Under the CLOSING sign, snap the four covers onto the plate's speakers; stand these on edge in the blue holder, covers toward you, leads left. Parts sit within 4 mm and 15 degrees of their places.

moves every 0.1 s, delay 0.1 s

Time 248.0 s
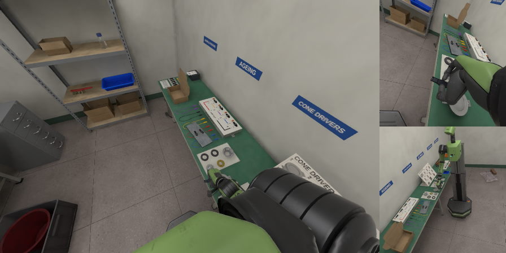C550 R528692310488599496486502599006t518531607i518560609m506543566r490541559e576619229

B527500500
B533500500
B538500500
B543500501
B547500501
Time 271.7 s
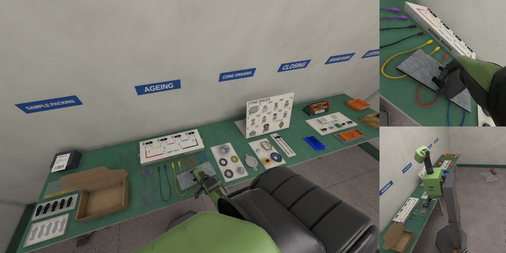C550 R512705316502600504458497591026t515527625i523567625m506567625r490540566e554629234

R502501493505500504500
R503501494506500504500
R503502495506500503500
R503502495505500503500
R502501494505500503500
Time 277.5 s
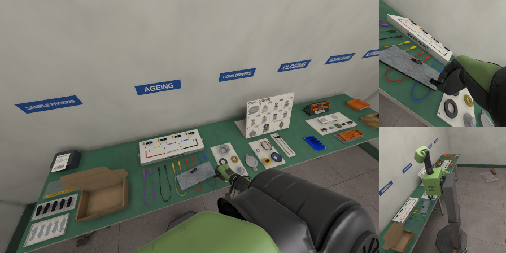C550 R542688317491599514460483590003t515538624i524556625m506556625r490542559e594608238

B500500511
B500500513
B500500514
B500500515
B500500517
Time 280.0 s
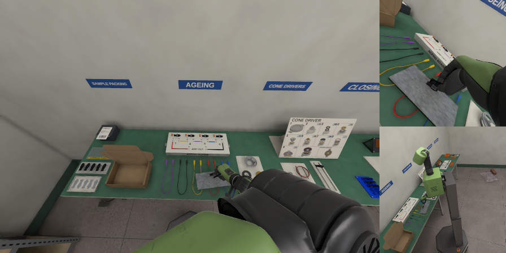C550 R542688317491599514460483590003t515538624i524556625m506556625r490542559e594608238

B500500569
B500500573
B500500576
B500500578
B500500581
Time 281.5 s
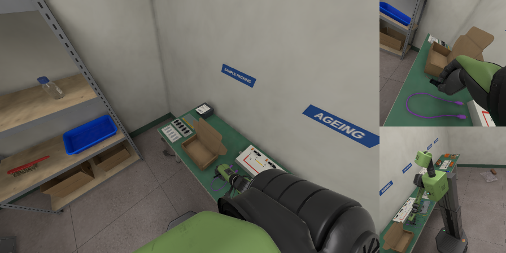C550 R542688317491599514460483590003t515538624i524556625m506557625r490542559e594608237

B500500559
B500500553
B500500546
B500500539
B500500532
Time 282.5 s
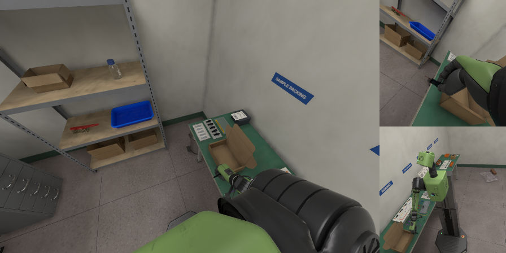C550 R542688317491599514461483590003t515538624i524556625m506557625r490542559e594608237

B489500500
B483500500
Rt501506498 B476500500
B470500500
B465500500
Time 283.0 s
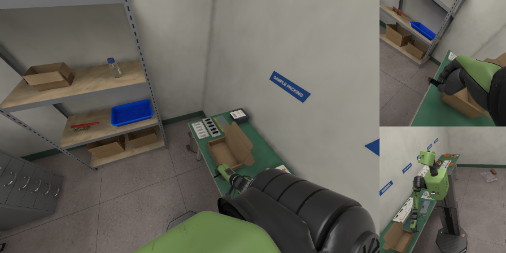C550 R542688317491599514460483590003t515538624i524556625m506557625r490542559e594608237

B460500500
B455500500
B450500501
B446500501
B441500501
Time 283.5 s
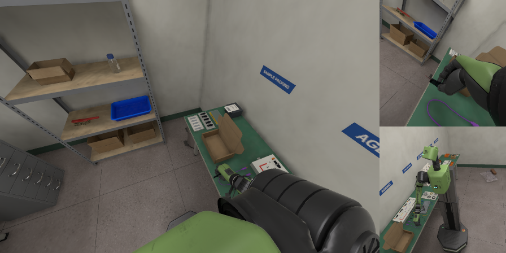C550 R542688317491599514460483590003t515538624i524556625m506557625r490542559e594608237

B438500501
B435500501
B432500501
B430500501
B428500501
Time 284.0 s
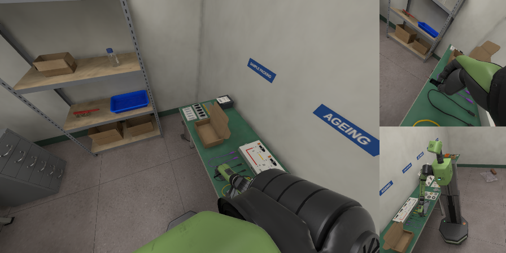C550 R542688317491599514460483590003t515538624i524556625m506557625r490542559e594608237

B427500501
B426500501
B427500501
B427500501
B428500501
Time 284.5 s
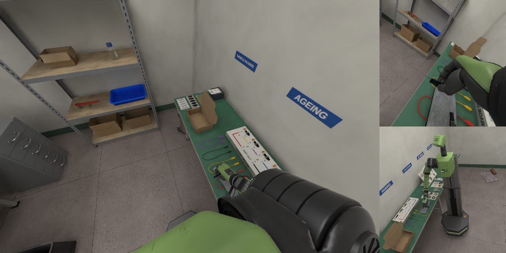C550 R542688317491599515460483590003t515538624i524556625m506557625r490542559e594608238

B429500501
B431500501
B434500501
B437500501
B440500500
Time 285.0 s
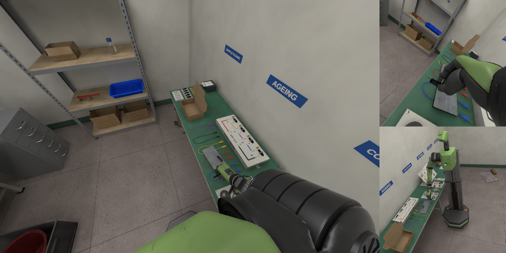C550 R542688318491598515460483590003t515538624i524556625m506557625r490542559e594608238

B444500500
B449500501
B453500501
B458500501
B464500500
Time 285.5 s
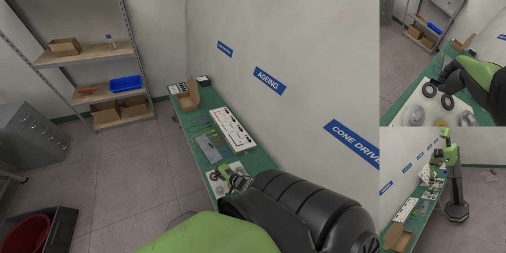C550 R542688318491598515460483590003t515538624i524556625m506557625r490542559e594608238

B469500500
B475500500
B481500500
B487500500
B493500500
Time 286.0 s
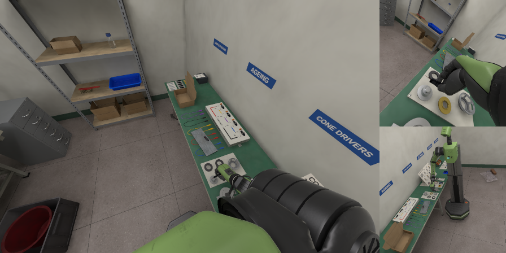C550 R542688318491598515460483590003t515538624i524556625m506557625r490542559e594608238

B498500499
B500500494
B500500487
B500500479
B500500473
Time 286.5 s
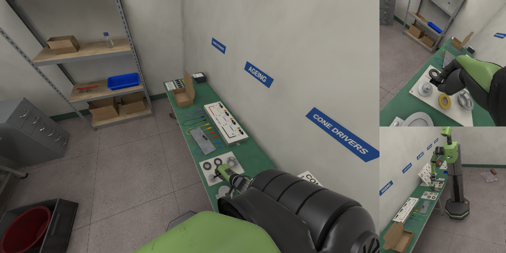C550 R542688317491599514460483590003t515538624i524556625m506557625r490542559e594608237

B500500466
R500500500499501500500 B500500461
R500500500 B500500455
R500500500500500500500 B500500449
B500500444
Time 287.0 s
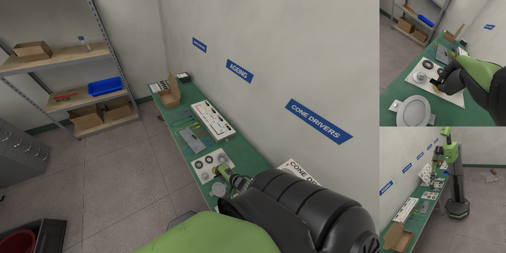C550 R542688317491599514461484591003t515538624i524556625m506557625r490542559e594608237

B500500439
B500500435
B500500431
B500500427
B500500424
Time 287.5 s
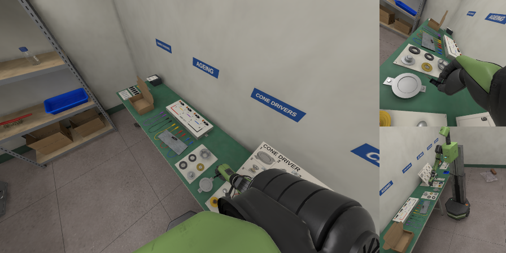C550 R543688317491599514461484591003t515538624i524556625m506557625r490542559e594607238

B500500420
B500500418
B500500417
B500500416
B500500415
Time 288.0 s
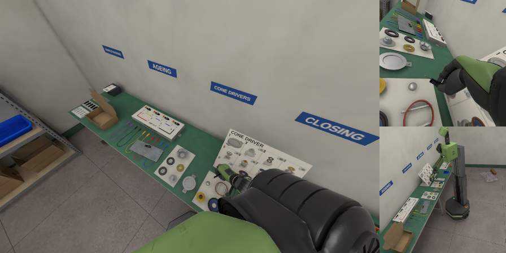C550 R542688317491599514461484591003t515538624i524556625m506557625r490542559e594608238

B500500415
B500500415
Rt501505499 B500500416
Rm500497499 B500500418
B500500420
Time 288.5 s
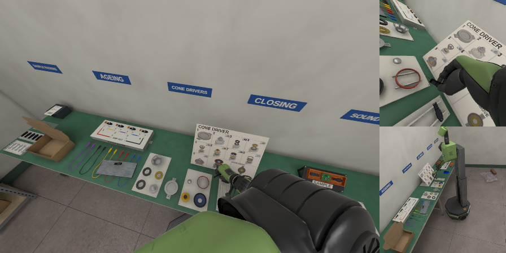C550 R542688317491599514461484591003t515538624i524556625m506556625r490542559e594608238

Rt501506498m500498499 B500500423
B500500426
B500500430
B500500434
B500500438
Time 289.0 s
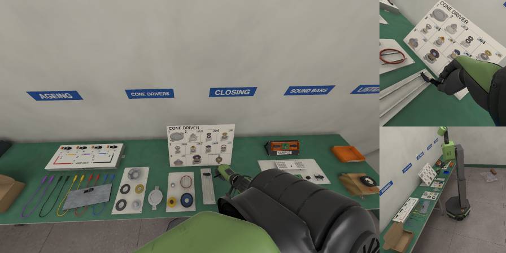C550 R542688317491599514461484591003t516538624i524556625m507556625r490542559e594608238

B500500443
B500500448
B500500454
B500500460
B500500466
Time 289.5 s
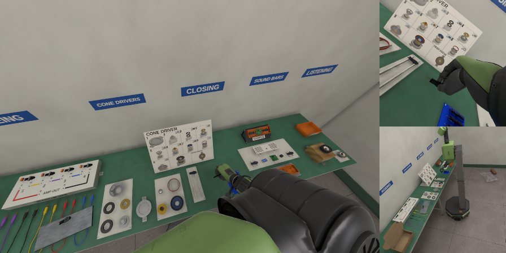C550 R542688317491599514461484591003t516538624i524556625m507556625r490542559e594608238

B500500472
B500500479
R499499500 B500500486
B500500493
hold
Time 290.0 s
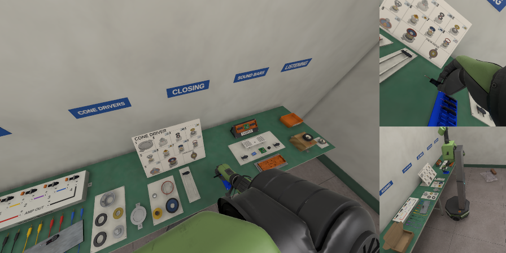C550 R542688317491599514461484591003t516538624i524556625m507556625r490542559e594608238

hold
hold
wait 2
R508503500
R517507500499500501500
R527511500499500502500
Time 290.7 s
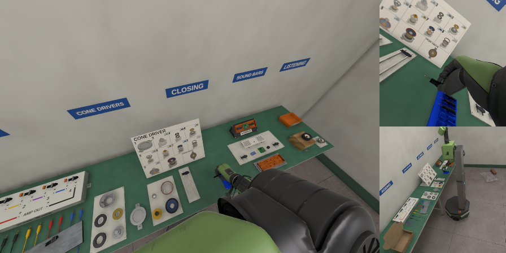C550 R544689317491599514461484591003t516538624i524556625m507556625r490542559e595607238

R534513499499500502500
R537514499
R536514500
R528512499500500500500
R519508499500500499500
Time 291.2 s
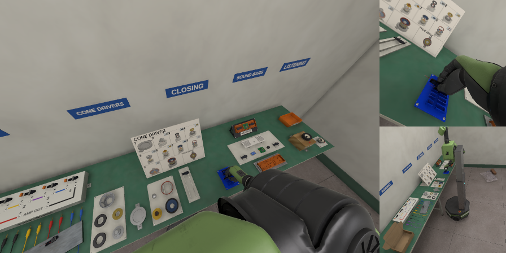C550 R561695317488599512461484591003t516538624i524556625m507556625r490542559e601601244

R511505500
hold
hold
R500500500
hold
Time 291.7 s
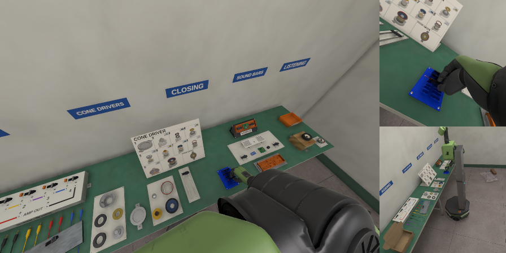C550 R567698317489599512461485591003t516538624i524556625m507556625r490542559e602600245

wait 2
R499506499501500499500
R498511499502500498500
R498513500502501497500
R498511500501500497500
R499507500501500498500
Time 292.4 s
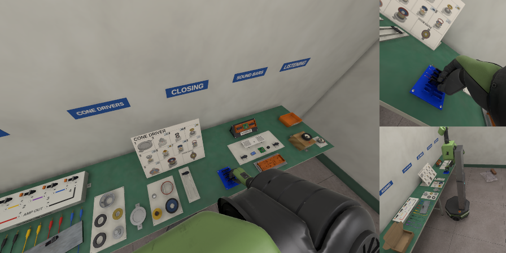C550 R566702317492599514461484591003t516538624i524556625m507556625r490542559e599604243

R500502500500500499500
hold
hold
R500499499t500505499i499498500m500499500
R500498499t500502500i500499500
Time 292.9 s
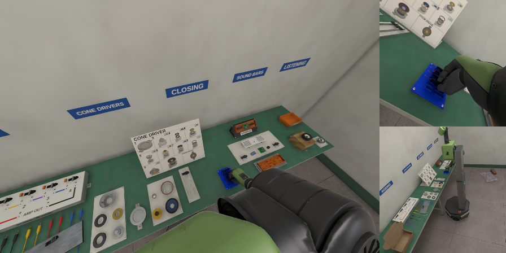C550 R566703317494599515461484591003t516538624i524556625m507556625r490542559e597606243

R500497499499500500500t500499500i500501500m500501500
R500495499498501499500t500498500i500502500m500502500
R499487498496501498500t500497500i500503500m500504500
R498479496493502497500t500496500i500504500m500505500
R498478490492502496500t500491500i500508500m500508500r500499503
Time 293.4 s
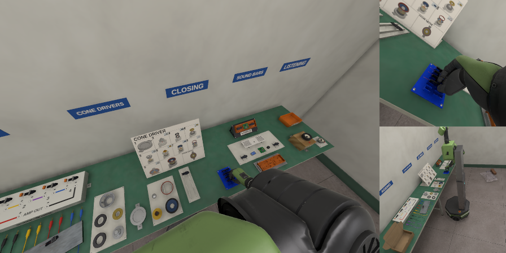C550 R566700316495599511461488591008t515536624i524559626m507559625r490542559e600603243

R499481486492502496500r500499505
R500488489495502498500r500499505
R500495495498501499500r500500504
Rr500500502
hold
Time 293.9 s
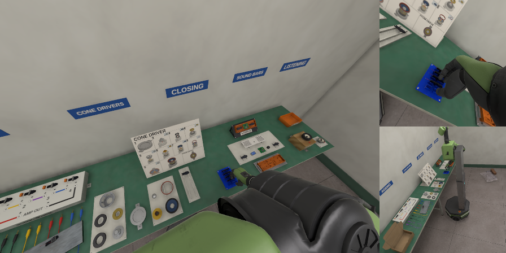C550 R566693311500600500464500593024t515528624i524566626m507566625r490540565e607594245

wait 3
Rt500498500i500502500
Rt499490502i498512502m499493496
Rt499477502i497525502m498481478
Rt500468499i494530499m499480463
Rt501471497i495525496m502489461
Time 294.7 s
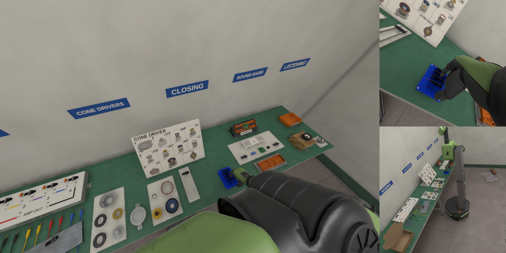C550 R566693311501600500464500593043t514511627i522586628m504551610r490541566e607594245

Ri495514496m501496473
Ri497506498m500499489
Rm500499495
hold
hold
hold
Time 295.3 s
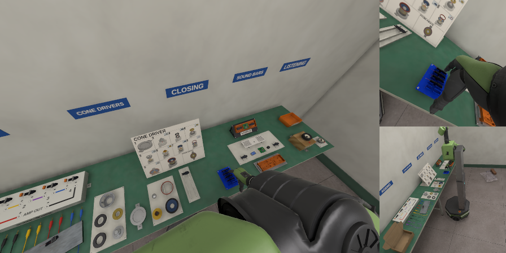C550 R566693311501600500464500593072t515488623i516605624m506544574r490541566e607594245

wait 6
R490501503501501498500t500507501i500494501
R479503506502502497500t500516502i500484501
R467504509502503497500t500515499i500484497
R459504511502504498500t499512494i499486490
R454505512501504500500t500511487i501488483
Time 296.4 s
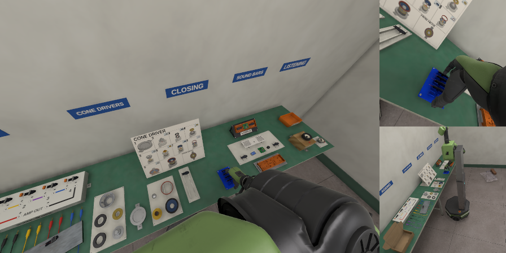C550 R558694313504600502466499594050t515502624i516590624m506544574r490541566e600602241

R454506512500504502500t501510485i501490487
R454506513500504503500t501512488i501490493
R455506513499504505500t501512494i501491499
R455506512499504506500t500503498i500499499
R455506512498504507500t501510497i502492497m500500498r500500498
